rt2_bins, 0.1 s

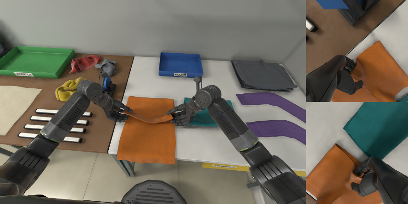R 447 -53 857, 0 86 -50, 15 -50 -85, 24, tips 15 28 124, 21 66 126, 4 69 127, -13 64 122, -28 69 110. L 447 152 856, 0 -86 -50, -15 -50 85, 23, tips 15 -28 124, 21 -67 125, 3 -65 125, -13 -66 122, -29 -68 110. Base. Head 4 52. Camera 70 6 1438, 61 4 -79, 7 -100 0

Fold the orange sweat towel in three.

0 128 128 128 128 128 128 167 128 129 128 128 128 128 129 127 128 128 128 128 128 128 128 128 128 128 128 128 128 167 127 127 128 128 129 128 128 128 128 128 128 128 128 128 128 128 128 128 128 128
